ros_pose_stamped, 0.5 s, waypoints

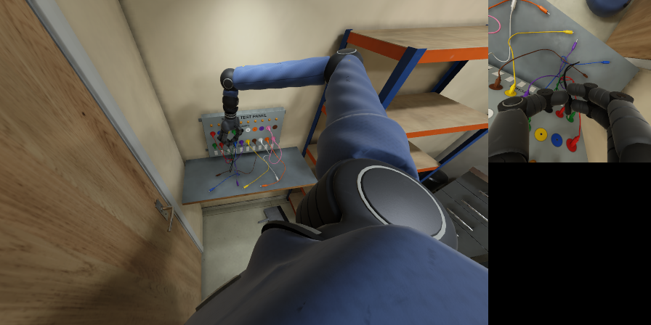R 708 -531 291, 5 4 -100, 12 99 5, 0, tips 0 -13 159, 15 4 161, -15 13 161. Base. Head -44 46. Camera 114 -67 915, 49 -48 -73, -70 -72 0
pose: {position: {x: 0.7079, y: -0.5305, z: 0.2906}, orientation: {x: 0.062, y: 0.998, z: 0.021, w: 0.026}}
gripper: {position: 0.0000}
thumb: {thumb_x: 0.0000, thumb_y: -0.0135, thumb_z: 0.1591}
index: {index_x: 0.0152, index_y: 0.0043, index_z: 0.1606}
middle: {middle_x: -0.0152, middle_y: 0.0132, middle_z: 0.1610}
base: {forward: 0.0000, left: 0.0000, turn_left: 0.000}
head: {pan: -0.772, tilt: 0.808}

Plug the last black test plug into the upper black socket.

pose: {position: {x: 0.7076, y: -0.6329, z: 0.2785}, orientation: {x: 0.296, y: 0.954, z: 0.031, w: 0.024}}
thumb: {thumb_x: 0.0000, thumb_y: -0.0095, thumb_z: 0.1571}
index: {index_x: 0.0152, index_y: 0.0013, index_z: 0.1586}
middle: {middle_x: -0.0152, middle_y: 0.0082, middle_z: 0.1591}
base: {forward: 0.0000, left: 0.0001, turn_left: 0.000}
